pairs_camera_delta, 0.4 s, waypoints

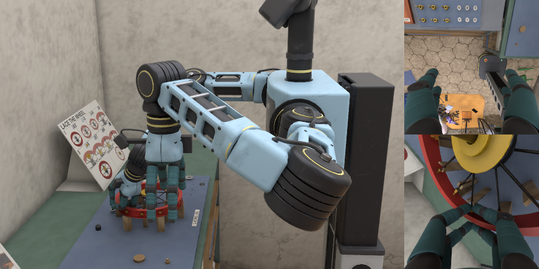R -260 214 1331, -42 71 57, 52 70 -49, 0, tips 18 -8 130, 19 8 130, -19 6 129, -19 -5 129. L -64 119 797, 2 95 30, 8 -30 95, 112, tips 19 66 131, 19 -66 131, -19 -66 131, -19 66 131. Base. Camera 683, -2 -95 -30

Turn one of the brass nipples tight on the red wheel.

R: position x=+0 y=+0 z=+0 rotation rx=+0.4 ry=-0.4 rz=+0.0 grip=+2 thumb thumb_x=+0 thumb_y=-2 thumb_z=+0 index index_x=+0 index_y=+2 index_z=+0 middle middle_x=+0 middle_y=+2 middle_z=+0 ring ring_x=+0 ring_y=-2 ring_z=+0 | L: position x=+0 y=+0 z=+1 rotation rx=-0.1 ry=+0.0 rz=+0.1 | base forward=+0 left=+0 turn_left=+0.0
